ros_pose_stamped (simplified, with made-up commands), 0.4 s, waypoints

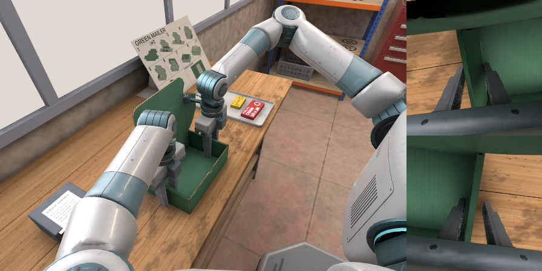R 560 -66 15, 0 1 -100, -2 -100 -1, 33. L 574 165 24, 0 0 -100, -3 -100 0, 36. Base. Camera 294 458 606, 37 -65 -66, -87 -49 0
right_pose: {position: {x: 0.5601, y: -0.0662, z: 0.0147}, orientation: {x: -1.000, y: 0.010, z: -0.001, w: 0.003}}
right_gripper: {position: 0.0335}
left_pose: {position: {x: 0.5744, y: 0.1647, z: 0.0241}, orientation: {x: -1.000, y: 0.013, z: -0.002, w: 0.001}}
left_gripper: {position: 0.0362}
base: {forward: 0.0000, left: 0.0000, turn_left: 0.000}

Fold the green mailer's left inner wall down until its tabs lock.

right_pose: {position: {x: 0.5602, y: -0.0662, z: 0.0088}, orientation: {x: -1.000, y: 0.012, z: -0.001, w: 0.000}}
right_gripper: {position: 0.0340}
left_pose: {position: {x: 0.5750, y: 0.1680, z: 0.0262}, orientation: {x: -1.000, y: 0.014, z: -0.002, w: 0.001}}
left_gripper: {position: 0.0360}
base: {forward: 0.0000, left: -0.0001, turn_left: 0.000}
